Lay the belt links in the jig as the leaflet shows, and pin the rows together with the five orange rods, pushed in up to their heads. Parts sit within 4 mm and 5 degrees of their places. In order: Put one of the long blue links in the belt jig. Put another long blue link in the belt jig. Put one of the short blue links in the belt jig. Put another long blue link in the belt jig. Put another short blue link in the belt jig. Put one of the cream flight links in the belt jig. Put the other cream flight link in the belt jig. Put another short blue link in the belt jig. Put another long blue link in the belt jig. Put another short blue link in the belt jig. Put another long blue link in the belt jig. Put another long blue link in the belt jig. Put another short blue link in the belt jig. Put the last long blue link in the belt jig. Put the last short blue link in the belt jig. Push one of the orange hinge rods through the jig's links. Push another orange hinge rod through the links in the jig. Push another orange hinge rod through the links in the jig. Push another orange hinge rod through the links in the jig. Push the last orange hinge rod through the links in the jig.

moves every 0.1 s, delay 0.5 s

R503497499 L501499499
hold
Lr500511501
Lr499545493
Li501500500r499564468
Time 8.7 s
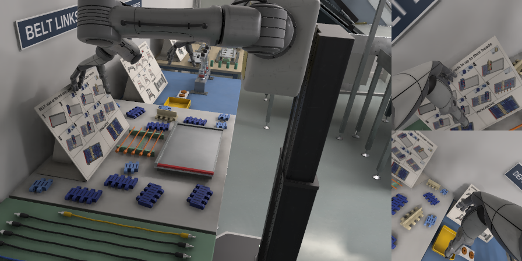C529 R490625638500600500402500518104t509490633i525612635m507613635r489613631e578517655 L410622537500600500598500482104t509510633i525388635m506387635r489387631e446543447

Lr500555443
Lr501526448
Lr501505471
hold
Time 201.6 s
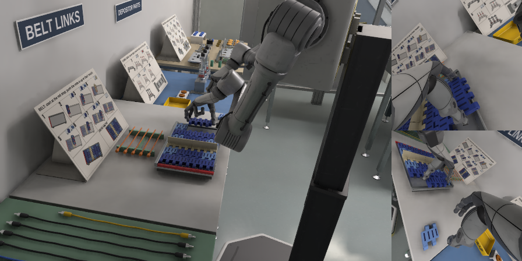C529 R537657619500600500409500459061t512512634i526589636m507589635r489543571e632564654 L515668571497600501598503482096t509506634i526393636m507394635r489453560e537631478

Lt496489501
Lt496490501
Lt496490501
L500500498502500500500t496490501
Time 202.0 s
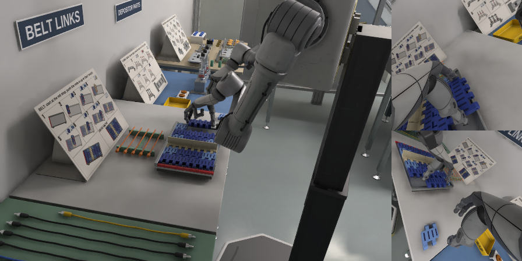C529 R537657619500600500409500459061t512512634i526589636m507589635r489543571e632564654 L514669571497600501598503482096t509506634i526393636m507395635r489453560e537631478

L498502496505500499500t496490501
L497503494506500499500t496490501
L497503493504500499500t496490501
L498502493t496490501
L499501493t496490501
L499500491t496490501
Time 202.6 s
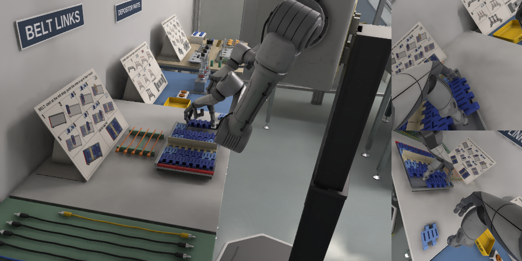C529 R537657619500600500409500459061t512512634i526589636m507589635r489543571e632564654 L514669571497600503598503482096t509506634i526393636m507395635r489453560e537631476

L499499489t495490501
L498499490t495490501
L499500492t495490501
L500501494500499502500t495490501
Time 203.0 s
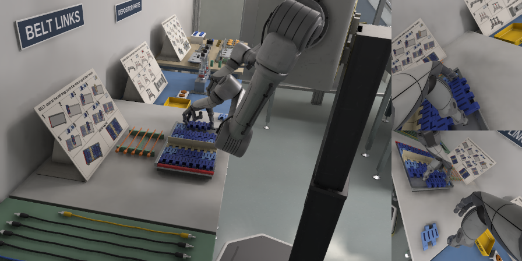C529 R537657619500600500409500459061t512512634i526589636m507589635r489543571e632564654 L513670569499600507598503482096t509506634i526393636m507395635r489453560e536632473

L501502496501499505500t495490501
L502502497501500506500t495490501
L502502498501501507500t495490501i501501500e497499498
L502501499501500505500t495490501
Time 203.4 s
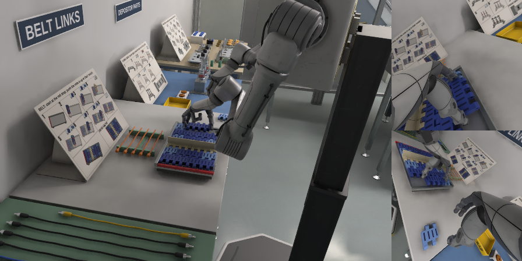C529 R537657619500600500409500459061t512512634i526589636m507589635r489543571e632564654 L512670566499600507598503482096t509506633i526393636m507395635r489453560e536632469

L501500499501500502500t495490501
Lt495490501
Lt495490501i500501500
L501499499t495490501
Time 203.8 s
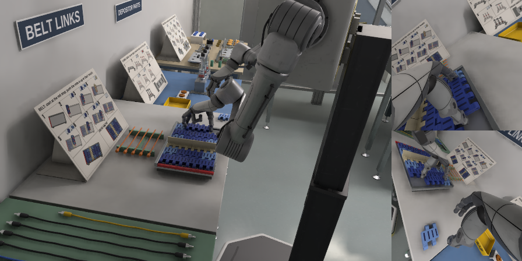C529 R537657619500600500409500459061t512512634i526589636m507589635r489543571e632564654 L512671564493599508598508482096t509506633i526393636m507395635r489453560e537633468

Lt497495501m500504501
Lt500499500i500500501m500501500
Lt500501500i500499500m500499500
Li500499500
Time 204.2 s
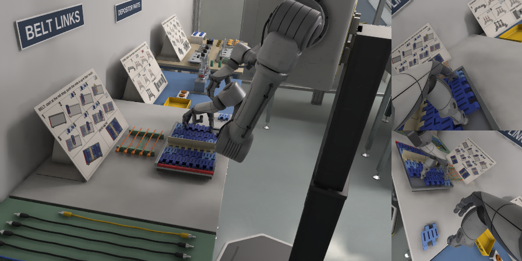C529 R537657619500600500409500459061t512512634i526589636m507589635r489543571e632564654 L512672564488599509598513482096t509506633i526393636m507395635r489453560e536633467

Lt500501500i500498500m500499500
Lt500501500m500499500
Lt500503500i500498500m500494500r500502504
Li499498499r500503507
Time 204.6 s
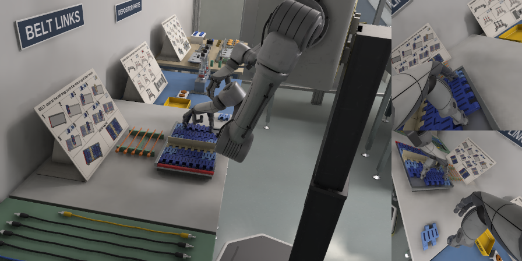C529 R537657619500600500409500459061t512512634i526589636m507589635r489543571e632564654 L512672564489599509598513482097t509507633i526393636m507394635r489453560e536633467

Li499497499r500503507
Lr500501506
R503501498500501500500 L500496498i500498500r500500504
R507506497500503500500 L500490497r500500503
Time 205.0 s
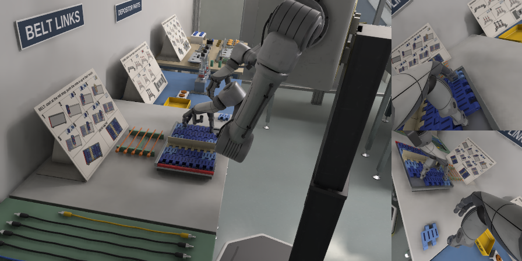C529 R537657619500600500409500459061t512512634i526589636m507589635r489543571e632564654 L512672564489599509598513482100t509508633i526392636m507392635r489453560e536633467

R510509496500510501500 L498486491
R510509496500521501500 L494486482r500500501
R510508496500528501500 L489487471499500499500e490499478
R509507497501530501500 L485487460497500497500e487498470
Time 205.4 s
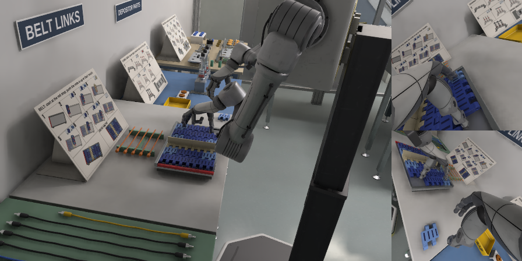C529 R537657619500600500409500459061t512512634i526589636m507589635r489543571e632564654 L512672564489599509598513482104t509510633i526388635m507387635r489457568e536633467

R507507497501531501500 L481486451496500495500e487497464
R506507498501531501500 L479486447495499494500e488495461
R507507498502531502500 L480486449495499494500e489493463
R508508497502531501500 L482487455495500496500e490492467
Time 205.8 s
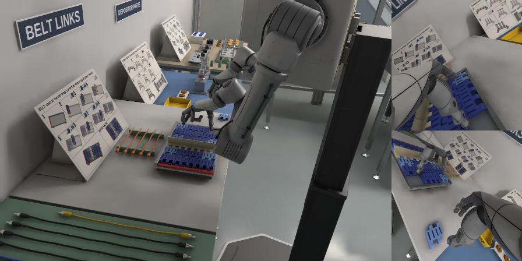C529 R540660618499600499404499473061t512512634i526589636m507589635r489543571e640572649 L511667561489599509598513482104t509510633i526389635m507387635r489457571e536633464

R508508497502531501500 L487490464497500497500e493493473
R507508497502531501500 L490492473
R507510497502526501500e498532462 L494495483
R508513497501518500500e498521473 L498498492499500500500
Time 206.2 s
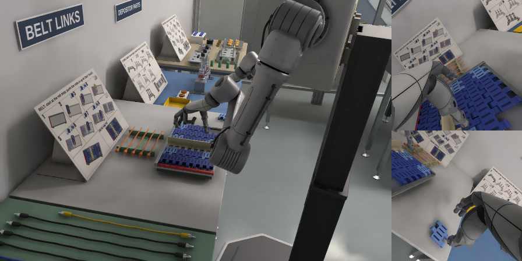C529 R543664617498600499401498517061t512512634i526589636m507589635r489543571e652591635 L504661542495600505598506482104t509510633i526390635m507387635r489456571e530631449

R506511498501509500500
R504506498501504500500
R502501499
hold
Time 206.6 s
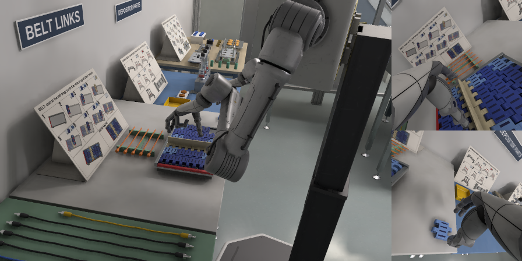C529 R546667617496600501418496558061t512512634i526589636m507589635r489543571e656609617 L498657527500600501598500482104t509510633i526390635m507387635r489456571e527628436

hold
hold
R497499497500487500500
R495499496500475499500
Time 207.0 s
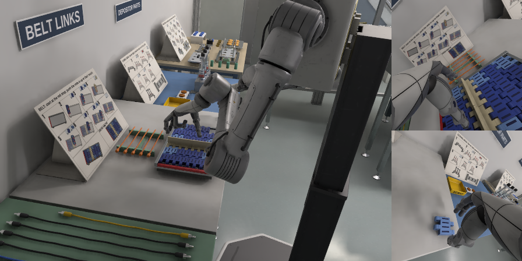C529 R549671616496600503430495571061t512512634i526589636m507589635r489543571e656615609 L497657525500600500598500482104t509510633i526390635m507387635r489456571e527628435

R495499496500469499500
R495500496500470500500
R497499498500480501500
hold
hold
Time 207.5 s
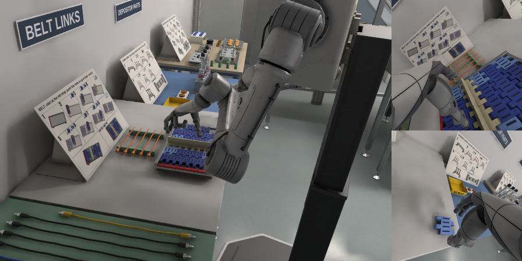C529 R548671616496600503422495562061t512512634i526589636m507589635r489543571e656611614 L497657525500600500598500482104t509510633i526390635m507387635r489456571e527628435

R501499498
hold
hold
hold
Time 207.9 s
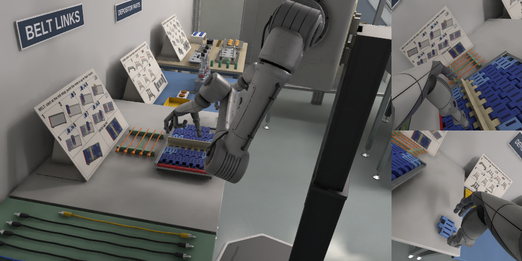C529 R546672615496600502406496533061t512512634i526589636m507589635r489543571e656602624 L497657525500600500598500482104t509510633i526390635m507387635r489456571e527628435

hold
R500505498e497500501
R500512498e496504499
R500516499499500500500e497507495
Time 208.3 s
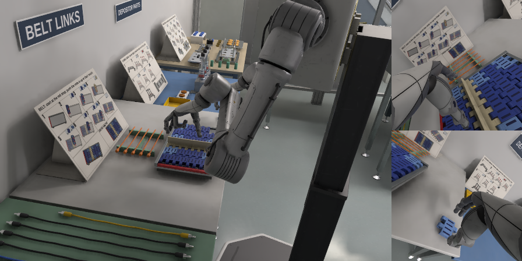C529 R546672615496600502406495533061t512512634i526589636m507589635r489543571e656602624 L497657525500600500598500482104t509510633i526390635m507387635r489456571e527628435

R500517499
R500514499500500500500
R501510498
R501504499
R501501499
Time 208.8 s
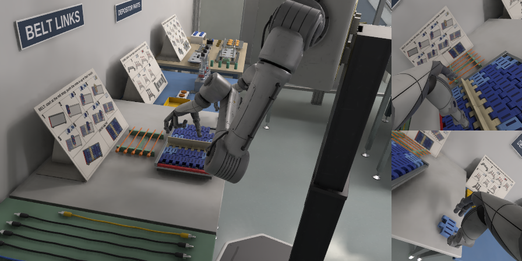C529 R546674615496600502406495533061t512512634i526589636m507589635r489543571e655603624 L497657525500600500598500482104t509510633i526390635m507387635r489456571e527628435

hold
hold
hold
hold
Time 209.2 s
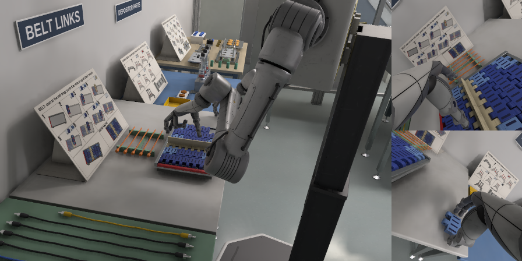C529 R546680615496600501406496533061t512512634i526589636m507589635r489543571e655606621 L497657525500600500598500482104t509510633i526390635m507387635r489456571e527628435

Rt501503500i500497500m500497500
Rt501504500i500495500m500495500
Rt501504500
Rt501504500i500495500m500495500
Rt501504500i500494500m500495500
Rt501504500m500495500
Rt501504500i500494500m500495500
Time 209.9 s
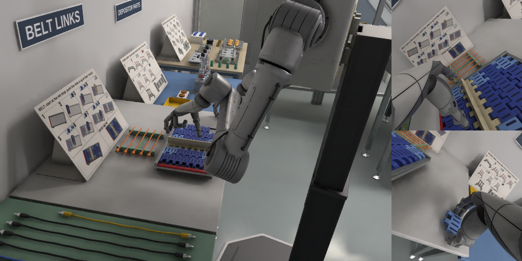C529 R546681615496600501406496533059t512513634i526588636m507588635r489543571e655606621 L497657525500600500598500482104t509510633i526390635m507387635r489456571e527628435

Rt500503500i499498500m500499500
Rt501508499i499497499m500498499r500500499
Rt501513498i499496499m499497499r500500497
Rt501513498i499495499m499496499
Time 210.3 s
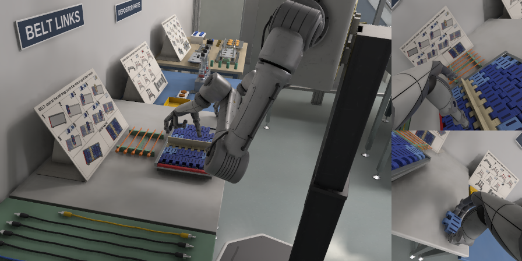C529 R546681615496600501406496533048t513517634i526581636m507581635r489543571e655606621 L497657525500600500598500482104t509510633i526390635m507387635r489456571e527628435

Rt501513498i499493499m500494499r500500497
Rt501512498i499492499m500493498r500500497
Rt500512498i500492499r500500497
Rt500512498r500500497
Rt500513498m500494499r500501497
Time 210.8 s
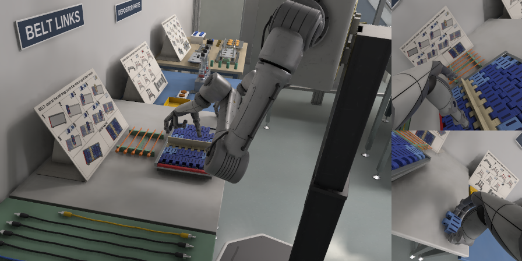C529 R546681615496600501406496533046t513518634i526580636m507580635r489543570e655606621 L497657525500600500598500482104t509510633i526390635m507387635r489456571e527628435

Rt500513498r500501497
Rt500513498r500501497
Rt500513498r500501498
Rt500513498
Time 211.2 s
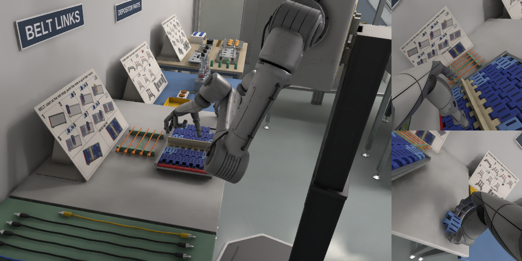C529 R546681615496600501406496533045t513519634i526580636m507580635r489543565e655606621 L497657525500600500598500482104t509510633i526390635m507387635r489456571e527628435

R500496499t500513498r500502499
R500489498t500513498
R499484492t500513498
R496484483t500513498
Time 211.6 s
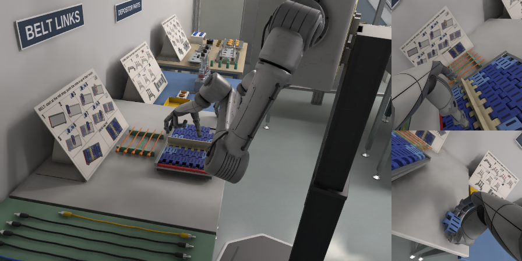C529 R546681615496600501406496533045t513518634i526579636m507580635r489545562e655606621 L497657525500600500598500482104t509510633i526390635m507387635r489456571e527628435

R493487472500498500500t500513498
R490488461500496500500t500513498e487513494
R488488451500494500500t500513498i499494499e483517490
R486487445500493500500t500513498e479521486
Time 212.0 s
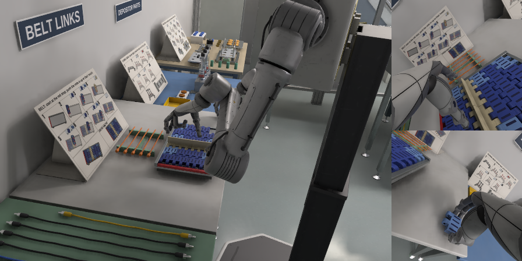C529 R545677614496600501406496533045t513518634i526579636m507580635r489547560e655605622 L497657525500600500598500482104t509510633i526390635m507387635r489456571e527628435

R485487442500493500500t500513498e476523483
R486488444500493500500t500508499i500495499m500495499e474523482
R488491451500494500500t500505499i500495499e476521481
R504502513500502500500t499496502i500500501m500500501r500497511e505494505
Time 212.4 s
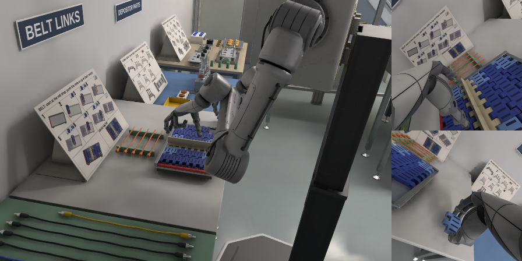C529 R541672599496600501404496528045t513519634i526579636m507580636r489547560e651610619 L497657525500600500598500482104t509510633i526390635m507387635r489456571e527628435

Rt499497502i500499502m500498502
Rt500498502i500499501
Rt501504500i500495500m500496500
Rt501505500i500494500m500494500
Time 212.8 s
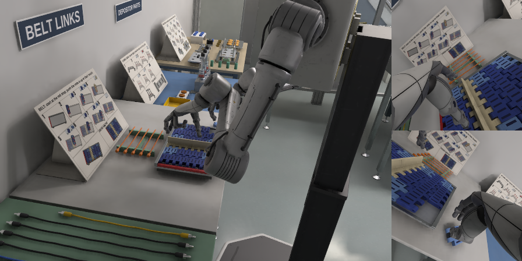C529 R535668576496600501402495519022t516533632i525571634m507572634r489547560e641620611 L497657525500600500598500482104t509510633i526390635m507387635r489456571e527628435

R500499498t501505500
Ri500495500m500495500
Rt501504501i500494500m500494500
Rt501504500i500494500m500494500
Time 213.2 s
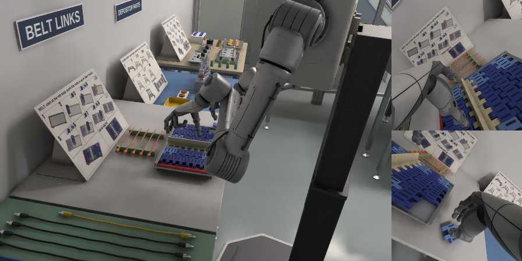C529 R537669585496600501403495522024t515530634i525570636m507570636r489544571e645616614 L497657525500600500598500482104t509510633i526390635m507387635r489456571e527628435

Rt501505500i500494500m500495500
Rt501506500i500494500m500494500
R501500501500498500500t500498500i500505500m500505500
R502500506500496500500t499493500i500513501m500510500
